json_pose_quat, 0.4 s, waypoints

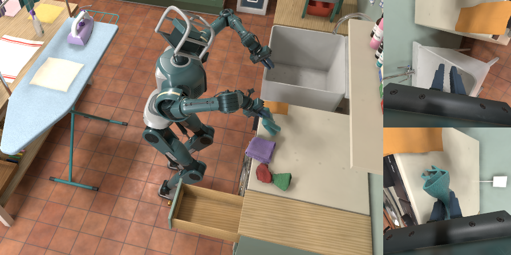R 498 -33 939, 79 10 -61, 60 7 79, 11. L 475 251 1030, 70 -3 -72, -72 2 -70, 14. Base. Camera 399 -1351 2458, -14 60 -79, 97 23 0
{"right": {"position": [0.498, -0.033, 0.939], "rotation": [0.293, 0.596, 0.670, 0.332], "gripper": 0.011}, "left": {"position": [0.475, 0.251, 1.030], "rotation": [0.258, -0.643, 0.667, -0.274], "gripper": 0.014}, "base": [0.000, 0.000, 0.000]}

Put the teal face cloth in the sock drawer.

{"right": {"position": [0.511, -0.050, 0.989], "rotation": [0.293, 0.596, 0.672, 0.326], "gripper": 0.006}, "left": {"position": [0.475, 0.252, 1.029]}}
